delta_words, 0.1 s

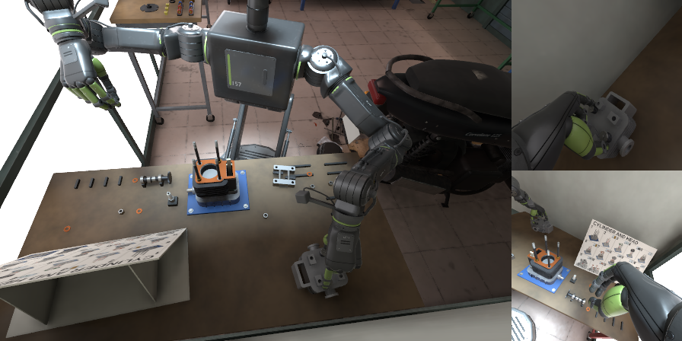R -339 407 472, 25 97 3, 11 0 -99, 6, tips 15 37 124, 24 57 125, 6 57 126, -10 40 66, -22 40 59. L 199 622 138, 4 100 -3, 13 2 99, 47, tips 12 -11 124, 19 -101 125, 6 -45 63, -10 -43 56, -22 -42 51. Base. Camera 1498, 3 83 55, 100 -3 0

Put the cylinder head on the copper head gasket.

R away 1 tipaway 0t501501500i501500501m500500500r500500500l500500500 L left 3 up 4 away 4 cw 5 close 15t507454486i500556496m500500500r500500499l501501501 B500500500
